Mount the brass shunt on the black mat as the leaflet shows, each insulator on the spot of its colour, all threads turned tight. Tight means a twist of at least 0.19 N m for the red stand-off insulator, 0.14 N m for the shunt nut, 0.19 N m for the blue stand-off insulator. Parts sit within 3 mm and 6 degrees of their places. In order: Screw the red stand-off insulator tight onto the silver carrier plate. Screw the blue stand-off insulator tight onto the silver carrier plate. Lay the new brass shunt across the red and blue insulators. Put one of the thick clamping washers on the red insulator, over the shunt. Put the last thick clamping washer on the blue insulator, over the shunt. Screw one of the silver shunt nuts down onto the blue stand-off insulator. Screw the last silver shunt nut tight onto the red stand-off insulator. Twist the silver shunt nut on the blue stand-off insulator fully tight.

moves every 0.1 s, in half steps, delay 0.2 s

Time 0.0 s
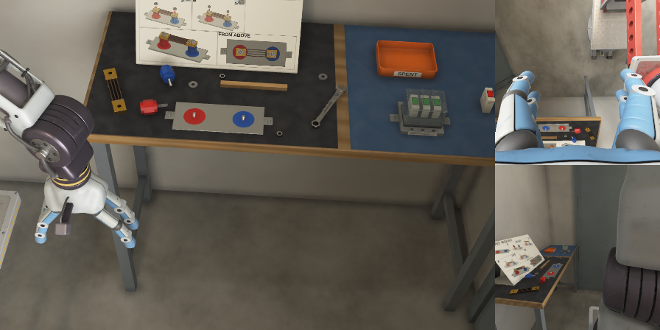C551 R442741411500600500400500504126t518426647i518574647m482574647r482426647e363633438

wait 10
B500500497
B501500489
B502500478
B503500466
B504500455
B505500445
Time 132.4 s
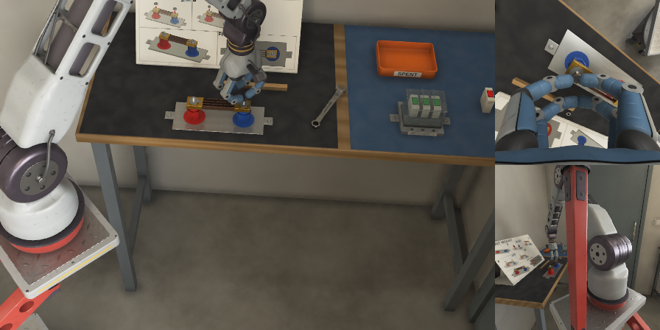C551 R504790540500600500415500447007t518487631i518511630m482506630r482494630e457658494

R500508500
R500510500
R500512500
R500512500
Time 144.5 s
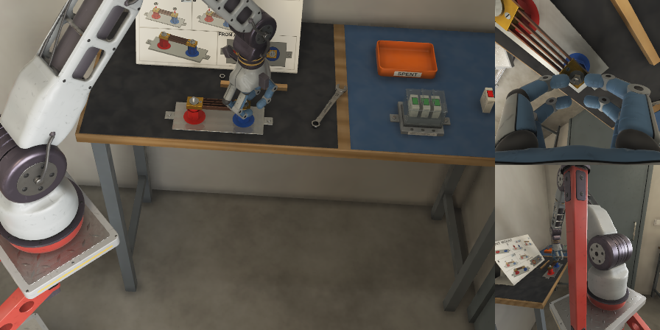C551 R510794533500600500573500568019t518482630i518517630m482517630r482483631e461660492

R501500520500386500500
R500500518500386500500
R496500515500388500500
R491500513500388500500
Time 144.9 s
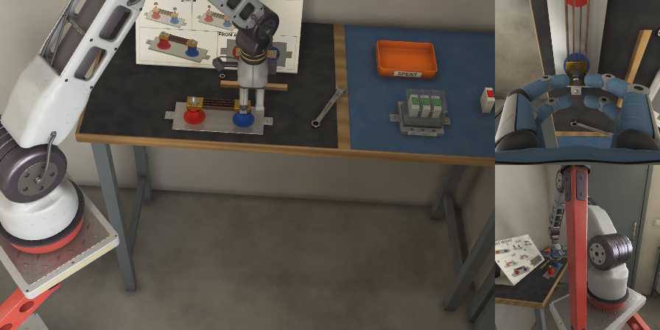C551 R511794537500600500491500600019t518482630i518517630m482517630r482483631e462662494

R488500513500386500500
R487500511500386500500t500502500i500499500m500498500r500502500
R486500507500386500500t500505500i500496500m500495500r500505500
R485500505500394500500r500505500
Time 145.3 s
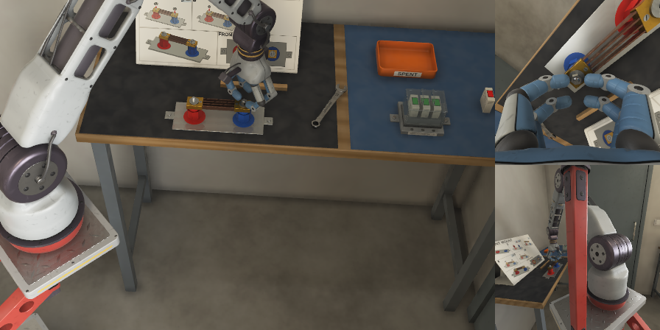C551 R509794539500600500428500570019t518482630i518517630m482517630r482483631e461662495

R490500503500432500500t500504500i500496500m500495500r500505500
R496500500500472500500t500498500i500496500
Rt500504497i500493496m500492495r500508495
Rt500511492i500482488m500483487r500518487
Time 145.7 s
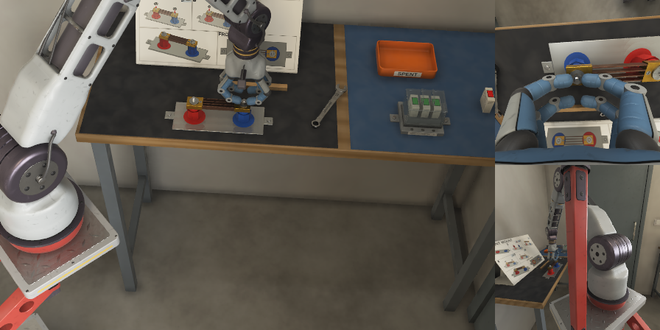C551 R507794540500600500400500507010t518487630i518513630m482512631r482488631e460661496

R503500501500508500500t500517489i500477482m500477482r500523482
R507500501500546500500t500515491i500479485m500483488r500517488
R513500498500586500500i500478486m500483490
R515500495500608500500t500513492i500480487m500485491r500515491
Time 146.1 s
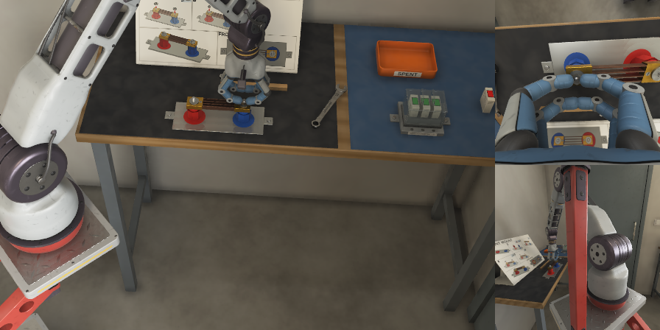C551 R507794540500600500400500507008t519488629i518511629m482506626r482495626e460661496

R515502490500614500500t500512493i500482489m500487493r500513493
R512502487500614500500t500510495i500485491m500490495r500511495
R509502487500614500500t500508496i500487493m500492496r500508496
R505502484500612500500t500507497i500490494m500494497r500506497
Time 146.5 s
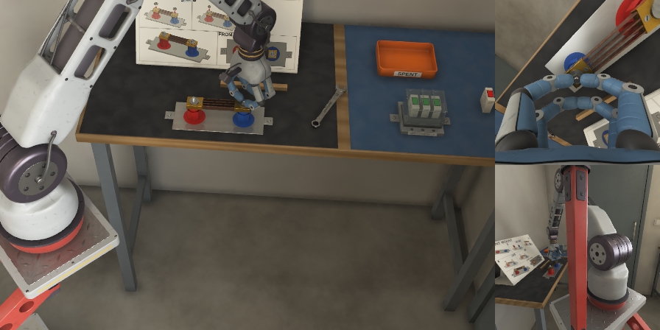C551 R510794539500600500435500576007t519488630i518511630m482505627r482494628e461662495

R503502483500612500500t500505497i500492495m500496498r500504497
R498502483500614500500t500505498i500493496m500497499r500503498
R495502485500614500500t500504498i500494497m500498499r500502499
R493502486500614500500m500499499
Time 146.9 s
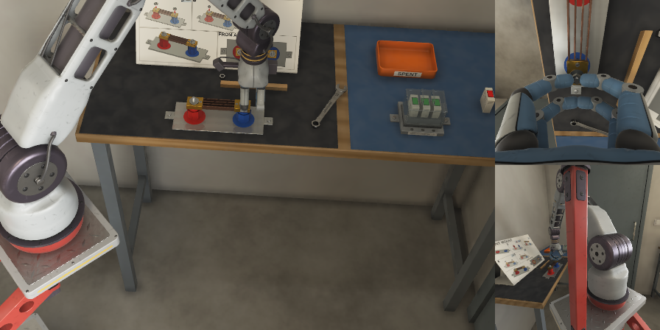C551 R511793536500600500499500600007t519488630i518511630m482506628r482494628e462662493

R489502487499612498500
R486502489499612498500m500498499
R485502492500614500500
R482502495500614500500i500493496m500497498r500504498
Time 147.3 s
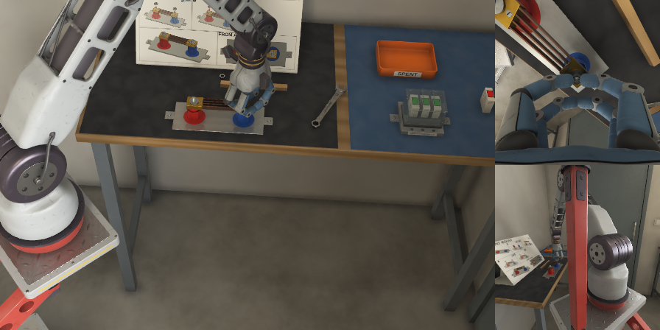C551 R510794533500600500572500569008t519488630i518511630m482507628r482494629e462660492

R481502498500614500500
R481502503499612498500
R483502506500612500500r500503498
R484502508500612500500
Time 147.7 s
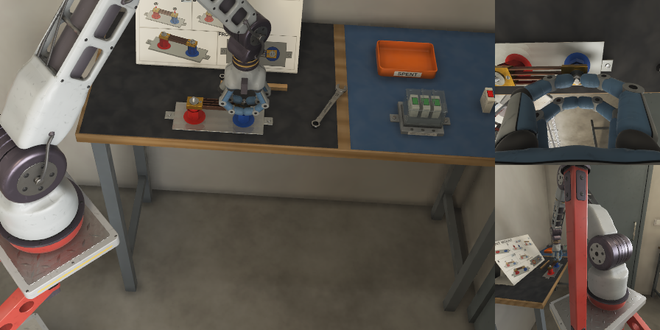C551 R506794531500600500599500486008t519488630i518512630m482506628r482494628e460659491

R486502512500614500500
R489502514500614500500
R492502515500612500500t500504498i500492496m500496498r500504498
R495502518500612500500
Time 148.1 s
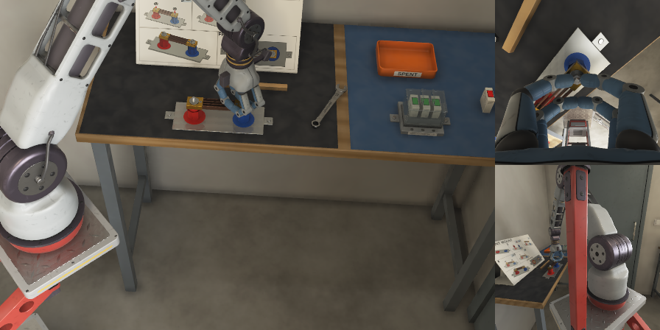C551 R503794533500600500558500419008t519488630i518512630m482506628r482494628e458658492

R498502519500614500500
R503502519500614500500
R504502516500606500500t500503499i500493497m500497499r500503499
R504502512500570500500t500501500i500498499m500499500r500501500
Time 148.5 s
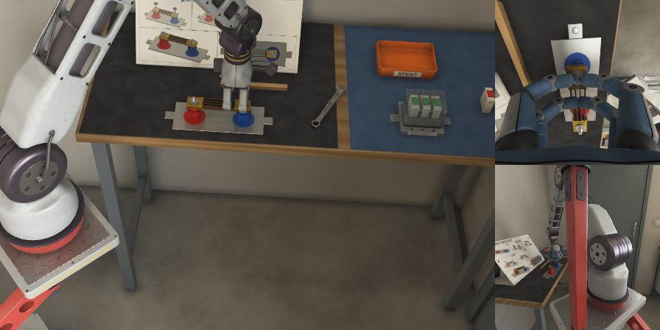C551 R502794536500600500492500400008t519488630i518512630m482506628r482494628e458659494

R503502505500530500500t500499500i500501500m500501500r500499500
hold
R500502500500494500500t500499500i500501500
R497500495500456500500t500499500i500501500m500501500r500499500
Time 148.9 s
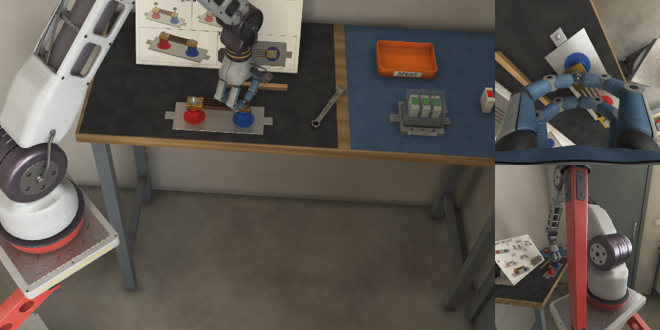C551 R503794538500600500444500417009t519488630i518513630m482507629r482493629e458660495

R496500487500414500500t500496500i500503500m500503500r500497500
R496500484500392500500t500495500i500505500m500507500r500493500
R498500483498388501500t500497500i500505500m500508501r500492501
R503500483498386501500t500499501i500502501m500506502
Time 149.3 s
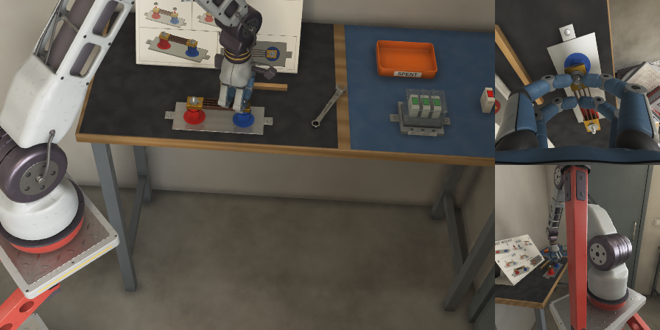C551 R502794537500600500480500402014t519485630i518515630m482509628r482491629e458659494

R507500483500386500500m500504502r500496502
R511500486500386500500i500499500
R513500489500386500500
R514500493500386500500r500499500
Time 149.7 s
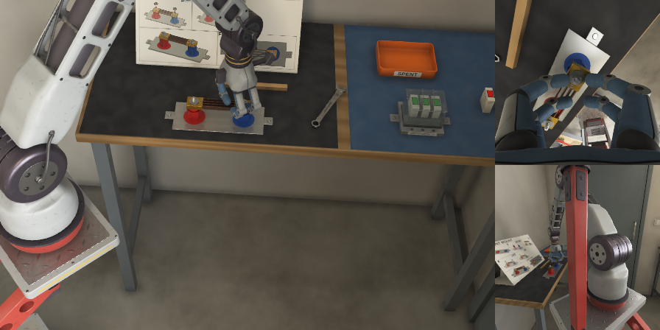C551 R503794534500600500548500412020t519482631i518518631m482516630r482484630e458658493

R515500495500386500500
R516500496498386501500
R518500500498388501500
R517500503500388500500
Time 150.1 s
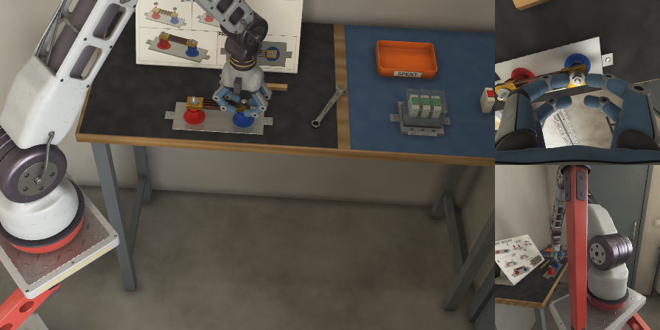C551 R506794532500600500599500484019t519482631i518518630m482517630r482483631e459658491

R514500506500386500500
R514500511500386500500
R512500514498386501500
R510500515500386500500
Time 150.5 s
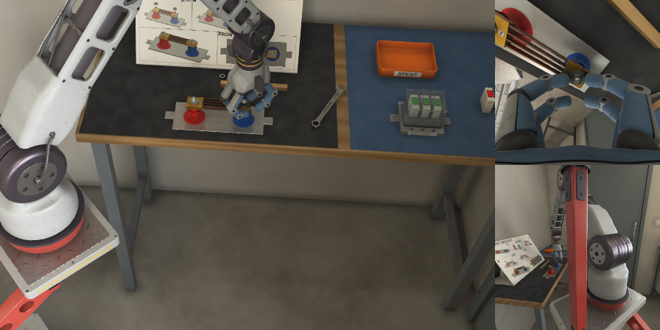C551 R509794532500600500580500560019t519482631i518518630m482517630r482483631e461660492

R504500516500386500500
R501500515500386500500
R497500517498386501500
R497500517500386500500
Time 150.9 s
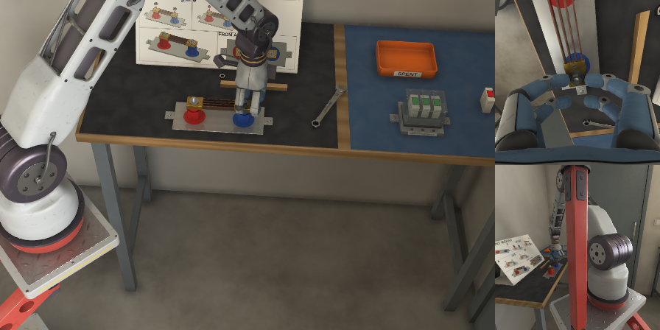C551 R511794536500600500511500599019t519482631i518518630m482517630r482483631e462661493

R494500514500388500500
R490500512500388500500
R486500512498386501500t500502500i500498500m500498500r500502500
R484500508500386500500t500505500i500495500m500495500r500505500
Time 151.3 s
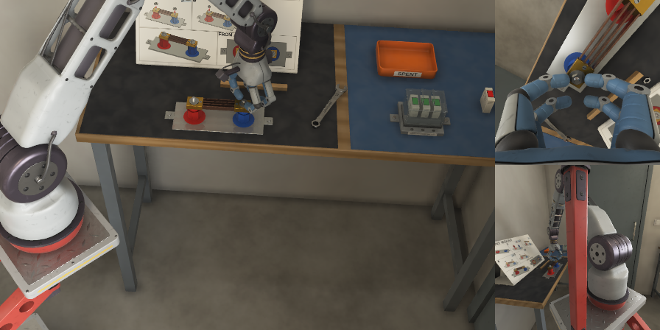C551 R510794539500600500436500577019t519482631i518518630m482517630r482483631e462662495

R485500505500394500500t500505500
R489500501500432500500t500501500i500495500m500495500r500505500
R496500502500472500500t500500499i500498499m500498499r500502499
R500500500t500508494i500487492m500487492r500513492
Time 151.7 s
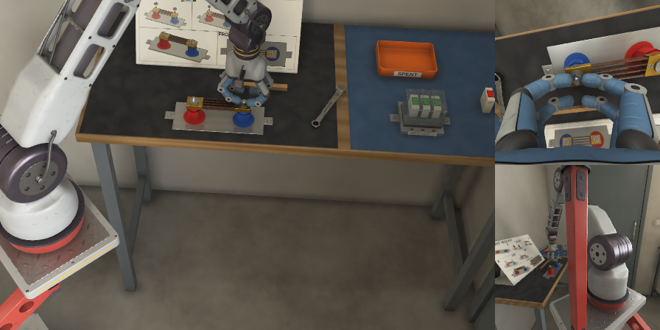C551 R507794540500600500401500511011t519486631i518514631m482513631r482487631e460662496

Rt500516489i500478484m500479484r500522484
R502500499500508500500t500517489i500476482m500478483r500522483
R506500499500546500500t499515490i500478484m500483488r500517488
R512500496500586500500t499515491i500477485m500483490r500516490
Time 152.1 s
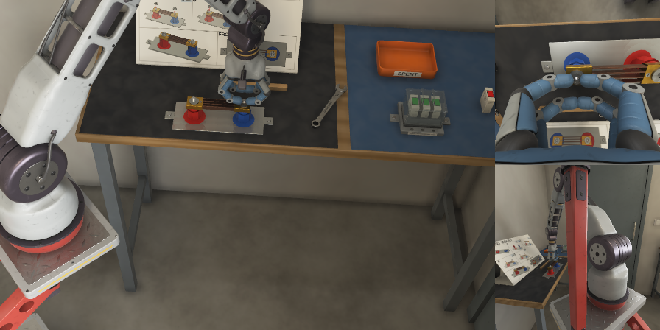C551 R507794540500600500400500506008t519488629i518512629m482506626r482495626e460662496

R514500493500608500500t499514492i500479487m500485492r500515492
R513502491500612500500t500512493i500481488m500487493r500513493
R512502487500614500500t500511494i500484490m500490494r500510494
R509502487500614500500t501508495i500487492m500493496r500507495
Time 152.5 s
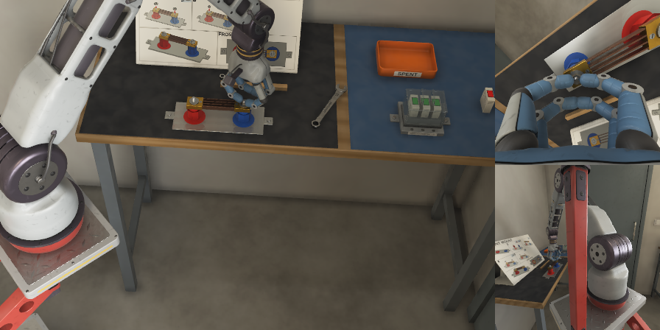C551 R509794539500600500421500561007t518488630i518511630m482505627r482494628e461662495

R505502484500614500500t501506496i500490494m500496497r500505497
R503502483500612500500t500505497i500492495m500498499r500503498
R498502483500612500500t500504498i500493496m500499499r500502499
R495502485500614500500r500501499
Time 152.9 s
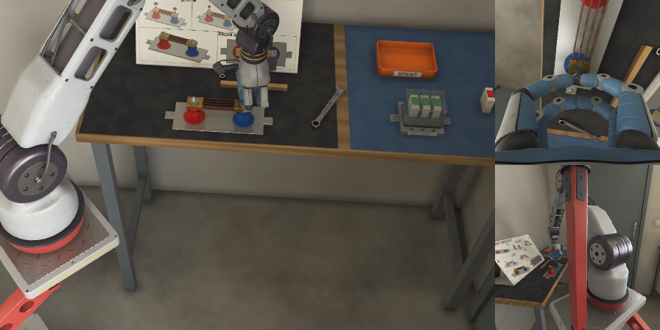C551 R511794536500600500490500599007t519488630i518511630m482506628r482494628e462662494

R493502486500614500500r500502499
R489502487499614498500
R486502489499612498500t500505498i500492496m500497499r500503499
R485502492502612499500r500504498
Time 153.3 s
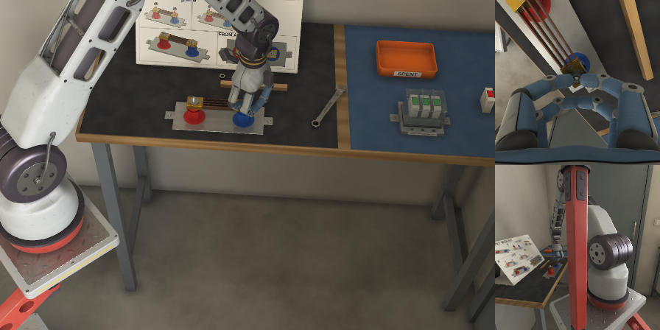C551 R510794533499600500565501576008t519488630i518511630m482506628r482494628e462661492

R482502495502614499500m500496498
R481502498500614500500
R481502503498612501500
R483502506500612500500
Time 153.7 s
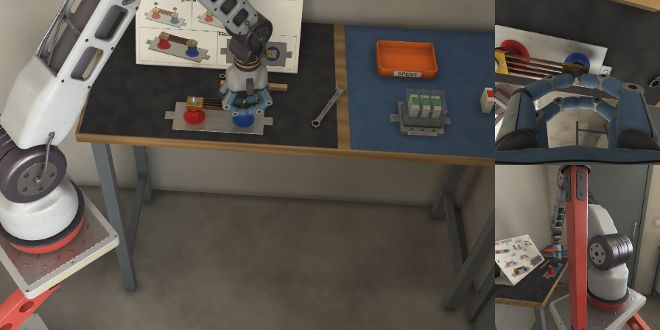C551 R507794531500600501600500506008t519488630i518511630m482506628r482494628e461659491

R485502510499614498500i500492496m500497499r500502499
R486502512500614500500
R487502515500612500500t500504498i500493496m500498499
R490502516500612500500
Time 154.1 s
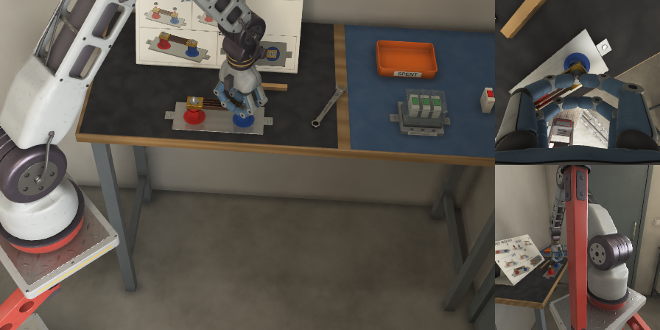C551 R504794532500600500573500432008t519488630i518512630m482506628r482494628e459658492

R495502518500614500500
R498502519500614500500r500502499
R503502519500612500500
R504502516500606500500t500502499i500494497m500499499
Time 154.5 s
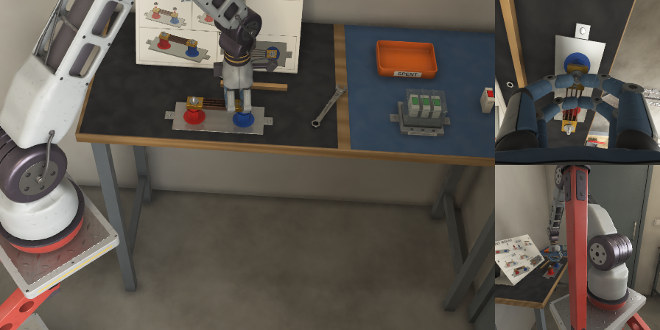C551 R502794536500600500502500400008t519488630i518512630m482506628r482494628e458658493

R505502511500570500500t500501500i500498499m500499500r500501500
R503502505500530500500t500499500i500501500m500501500r500499500
R501502502500508500500
R500502500500494500500t500499500i500501500m500501500r500499500
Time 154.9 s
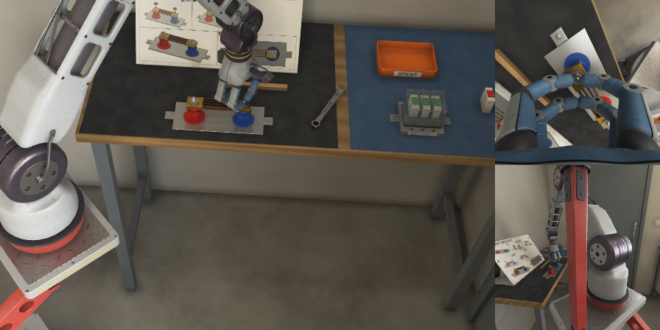C551 R503794538500600500446500416008t519488630i518512630m482507628r482494629e458660495

R497500495500456500500t500499500i500501500m500501500r500499500
R496500487500414500500t500496500i500503500m500503500r500497500
R496500484500392500500t500495500i500506500m500507500r500492500
R500500482501386502500i500505500m500508501r500492501
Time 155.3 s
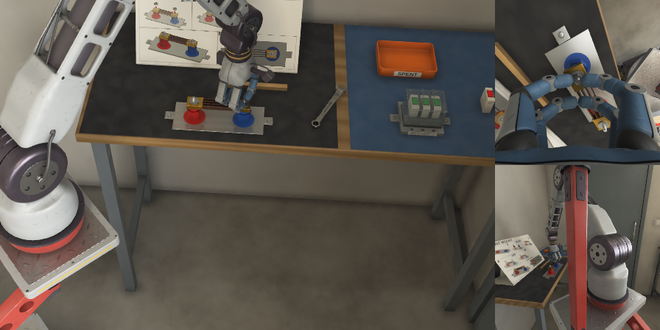C551 R502794538500600500461500408012t519486630i518514630m482508629r482492629e458660495

R503500483500386500500t500499500i500502500
R507500483500386500500i500499500m500504501r500497501
R509500487500386500500m500502501r500498501
R513500489498386501500m500501501
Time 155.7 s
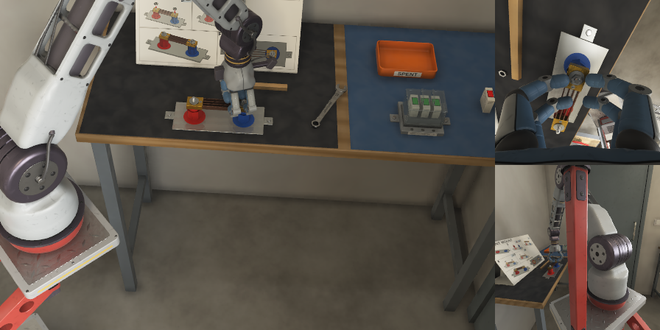C551 R502794534500600500539500408020t519482630i518518630m482516629r482484630e458658493

R514500493500386500500
R517500494500388500500
R516500496500388500500
R516500501500386500500
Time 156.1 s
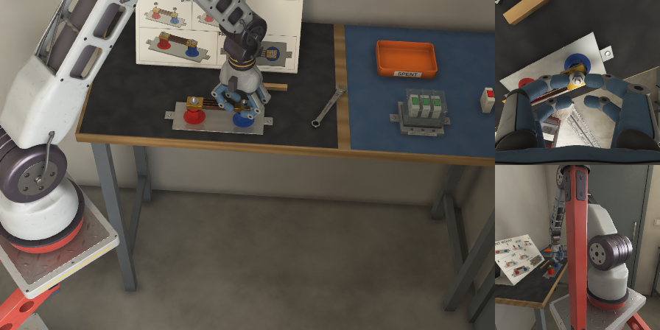C551 R505794532500600500594500465019t519482630i518517630m482517630r482483630e459659492

R515500504500386500500
R516500505500386500500
R514500511498386501500
R512500514498386501500
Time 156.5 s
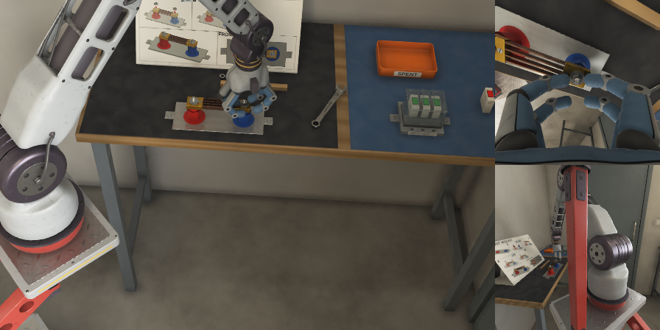C551 R508794532500600500590500543019t519482630i518517630m482517630r482483630e461660491

R508500516500386500500
R505500515500386500500
R502500517500386500500
R500500518500386500500
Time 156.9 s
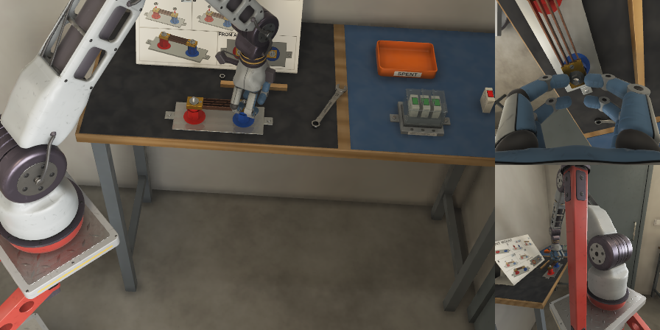C551 R511794535500600500531500595019t519482630i518517630m482517630r482483630e462661493

R496500515500388500500
R491500513500388500500
R488500513500386500500
R486500512500386500500t500502500i500499500m500499500r500501500
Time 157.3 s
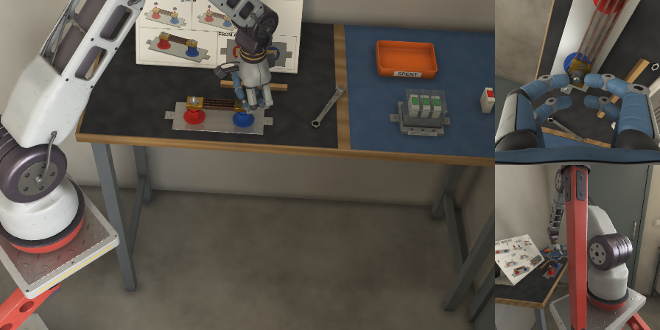C551 R510794538500600500453500588019t519482630i518517630m482517630r482483630e462662495

R484500508500386500500t500505500i500496500m500495500r500505500
R485500505500394500500
R492500502500432500500t500501500i500496500m500495500r500505500
R496500502500472500500t500499500i500498500m500499500r500501500
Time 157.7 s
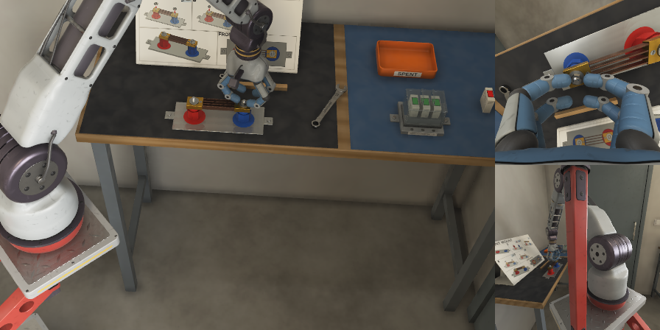C551 R507794540500600500404500527014t519485630i518515630m482515630r482485630e461662496

Rt500504497i500492496m500492496r500507496
R500500500t500512493i500482488m500482488r500518488
R502500499500508500500t500519487i500474479m500474479r500526479
R508500498500544500500m500480484r500521484
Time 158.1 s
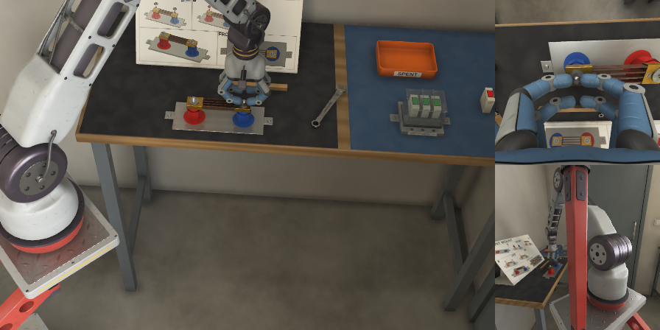C551 R507794540500600500400500506008t519487629i518511629m482509628r482491628e460662496

R512500496500584500500t499520487i500472479m500478484r500522484
R514500493500606500500i500472478
R513500491500610500500
R512502487500610500500t501519486i500471477m500478482
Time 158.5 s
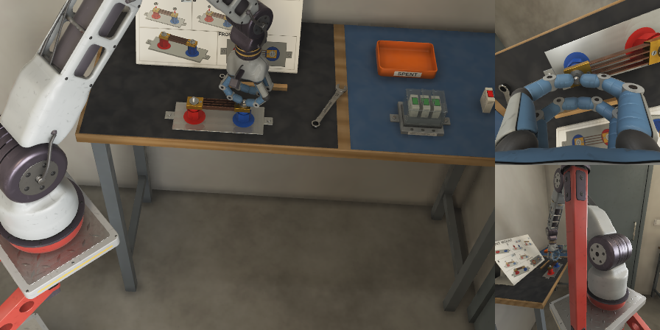C551 R508794540500600500410500543008t518488630i518512630m482506627r482495627e461662496

R509502487500610500500
R506502486500610500500
R501502484500610500500
R498502483500610500500
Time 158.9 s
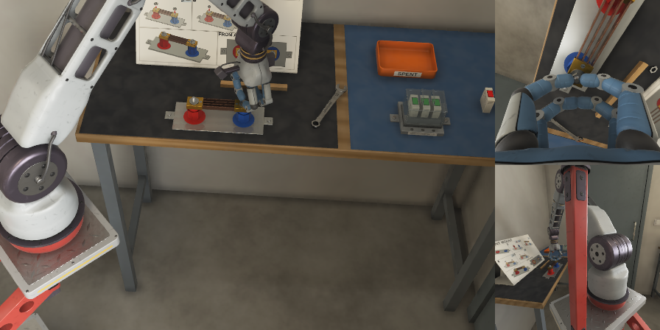C551 R511794537500600500467500594007t519488630i518512630m482505627r482495627e462662495

R495502485500610500500
R491502487500610500500
R489502487500610500500
R486502489500610500500
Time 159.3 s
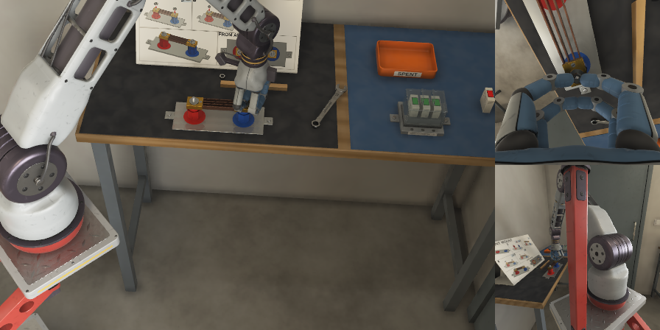C551 R511794534500600500543500590007t520488630i518512630m482505627r482495627e462661493

R483502493499610498500
R482502495499610498500
R482502500500610500500
R481502503500610500500
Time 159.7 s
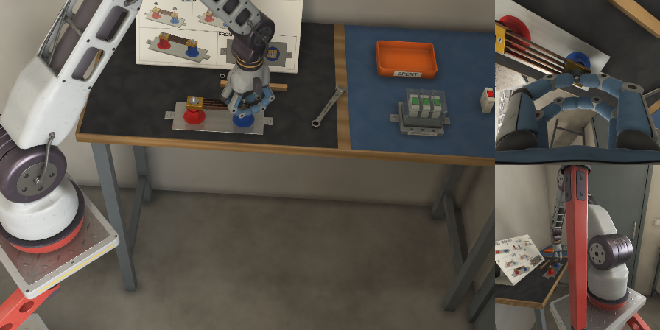C551 R508794531500600500594500534007t520488630i518512630m482505627r482495627e461660491

R483502506500610500500
R485502510500610500500
R487502513500610500500
R487502515499610498500
